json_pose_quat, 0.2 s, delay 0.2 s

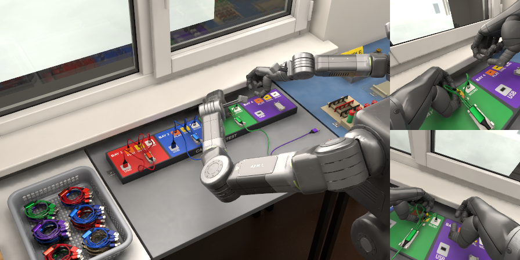R 638 -7 85, 13 40 -91, 99 0 14, 6, tips 17 32 106, 18 62 108, 6 44 74, -10 41 66, -21 39 59. L 657 88 37, 15 -49 -86, -91 27 -31, 0, tips 18 -36 105, 19 -55 107, 7 -44 72, -10 -40 64, -21 -39 58. Base. Camera -456 890 1160, 64 -39 -67, -52 -86 0
{"right": {"position": [0.638, -0.007, 0.085], "rotation": [0.097, -0.681, -0.700, -0.192], "gripper": 0.006, "thumb": [0.017, 0.032, 0.106], "index": [0.018, 0.062, 0.108], "middle": [0.006, 0.044, 0.074], "ring": [-0.010, 0.041, 0.066], "little": [-0.021, 0.039, 0.059]}, "left": {"position": [0.657, 0.088, 0.037], "rotation": [0.082, 0.547, -0.794, 0.254], "gripper": 0.000, "thumb": [0.018, -0.036, 0.105], "index": [0.019, -0.055, 0.107], "middle": [0.007, -0.044, 0.072], "ring": [-0.010, -0.040, 0.064], "little": [-0.021, -0.039, 0.058]}, "base": [0.000, 0.000, 0.000]}

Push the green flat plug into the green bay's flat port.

{"right": {"gripper": 0.005, "thumb": [0.018, 0.032, 0.106], "middle": [0.006, 0.043, 0.074], "ring": [-0.010, 0.041, 0.065]}, "left": {"thumb": [0.018, -0.039, 0.104], "index": [0.019, -0.052, 0.106], "middle": [0.007, -0.044, 0.068], "ring": [-0.010, -0.040, 0.060], "little": [-0.020, -0.039, 0.054]}}
